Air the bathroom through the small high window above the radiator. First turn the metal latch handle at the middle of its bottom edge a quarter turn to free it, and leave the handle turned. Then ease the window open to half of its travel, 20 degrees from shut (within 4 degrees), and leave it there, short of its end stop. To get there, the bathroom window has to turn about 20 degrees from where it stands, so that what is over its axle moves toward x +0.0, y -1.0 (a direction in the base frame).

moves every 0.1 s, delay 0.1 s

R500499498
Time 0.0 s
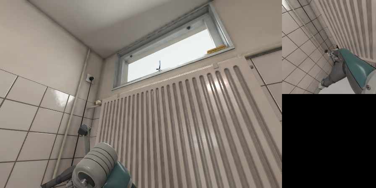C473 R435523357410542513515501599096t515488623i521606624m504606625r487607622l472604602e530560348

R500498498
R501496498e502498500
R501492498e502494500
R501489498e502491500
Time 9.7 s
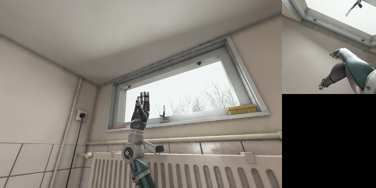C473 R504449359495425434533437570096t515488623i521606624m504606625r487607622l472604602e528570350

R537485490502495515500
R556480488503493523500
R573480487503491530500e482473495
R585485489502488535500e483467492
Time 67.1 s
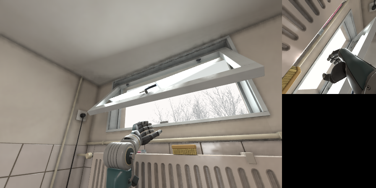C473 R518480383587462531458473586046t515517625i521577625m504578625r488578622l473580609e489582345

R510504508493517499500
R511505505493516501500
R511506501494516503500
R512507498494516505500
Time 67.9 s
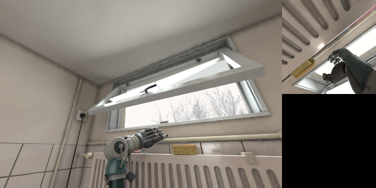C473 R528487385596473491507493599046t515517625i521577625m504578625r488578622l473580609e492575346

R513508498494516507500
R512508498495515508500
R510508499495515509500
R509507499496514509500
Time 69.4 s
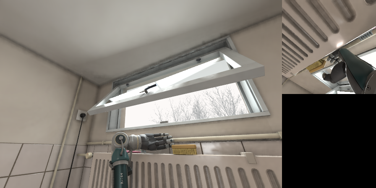C473 R534492385593487464537508593046t515517625i521577625m504578625r488578622l473580609e493564344

R506507495502501507500
R508508494502501508500
R508507493502500507500
R508506493501500507500
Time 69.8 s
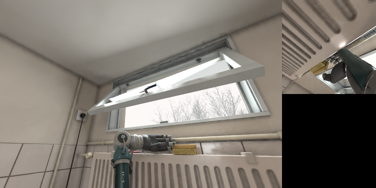C473 R536495384593496463537509593046t515517625i521577625m504578625r488578622l473580609e493564344

R508505493501500506500
R508504492501500505500
R507503493501500504500
R505501495501500503500
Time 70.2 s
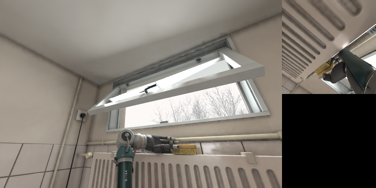C473 R540498382593505464536511593046t515517625i521577625m504578625r488578622l473580609e493563344

hold
hold
hold
Rt500506500i500495500m500495500r500494500l500494500
Rt500512500i500490500m500489500r500489500l500489500
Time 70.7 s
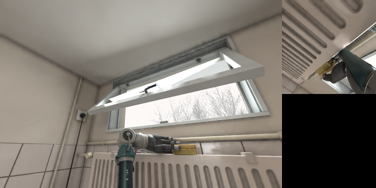C473 R540499382593506464536511593046t515517625i521577625m504578625r488578622l473580609e493563344

Rt500512500i500489500m500488500r500488500l500488500
Rt500512500i500489500m500488500r500488500l500489500
Rt500502499i499500500m499500500r500496500l500497500
Rt500508497i499499499m500501499
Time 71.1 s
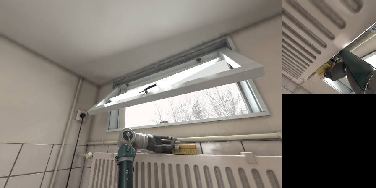C473 R540499382593506464536511593026t515526625i521567625m504567626r487565622l473567609e493563344

Rt501516495i499496498m500500498
Rt501516495i500493498m500496498
Ri500490498m500494498l500499500
Rm500493498r500499500
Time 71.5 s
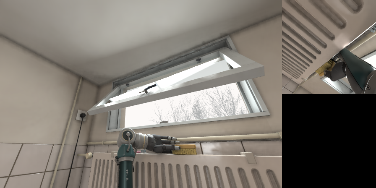C473 R540499382593506464536511593025t515529624i521568625m504569625r487564622l472566609e493563344

hold
Rl500499500
hold
R501496497500500499500
R503490496500500498500
R506483495499500494500
R511478494497500488500
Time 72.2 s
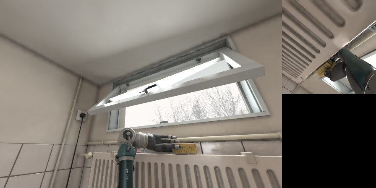C473 R541496381593504464536510593025t515529624i521568625m504568625r487563622l472565609e494561344

R519475491497500486500
R529475488498499487500
R537475485498499488500
R542474482498499490500
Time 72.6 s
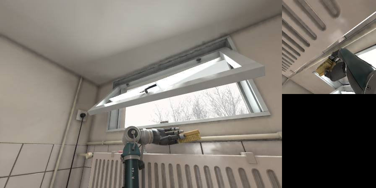C473 R548486379592487464537507593025t515529624i521568625m504568625r487563622l472565609e499562346

R543474481498499491500
R543475481499500491500
R542475482499500491500
R541474484499499492500
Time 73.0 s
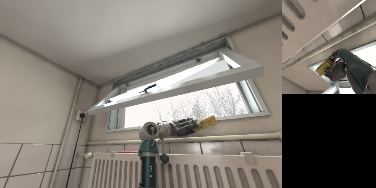C473 R566475372590473465537504593025t515529624i521568625m504568625r487563622l472565609e507561347

R536471487499499494500
R530467492
R526466497
R525471502501499499500
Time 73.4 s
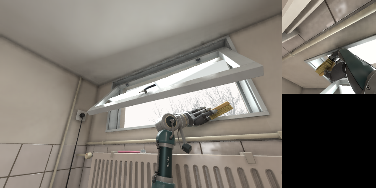C473 R583461368588466466537502593025t515528624i521568625m504568625r487563622l472565609e514548344

R526479508503497500500
R529488514505495501500
R528496514506495503500
R525501510505496506500
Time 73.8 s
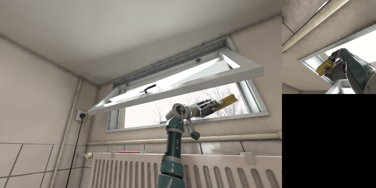C473 R593453372589468468533499594025t515528624i521568625m504568625r487563622l472565609e519539340

R522504504505498509500t500514497
R520506499505499512500
R515505497504500510500
R507503497502500505500
